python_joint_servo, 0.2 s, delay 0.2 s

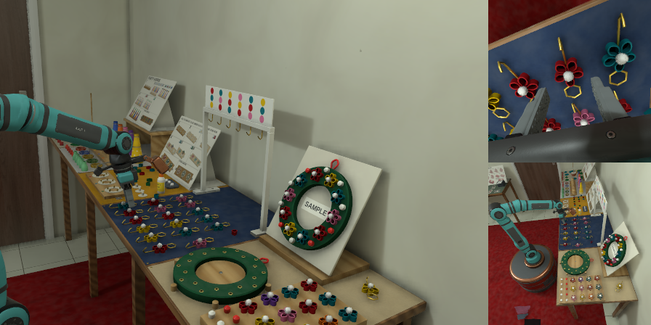R joints -29 -10 122 -7 60 40, 513 222 53, 17 -3 -98, 13 99 -1, 56. Base. Camera 91 -1139 601, 54 80 -26, 84 -54 6
arm.servo_j([-0.505, -0.169, 2.123, -0.131, 1.051, 0.690])
arm.gripper.move(0.056)
base.move(0.000, 0.000, 0.000)

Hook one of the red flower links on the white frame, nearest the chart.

arm.servo_j([-0.508, -0.163, 2.130, -0.130, 1.039, 0.705])
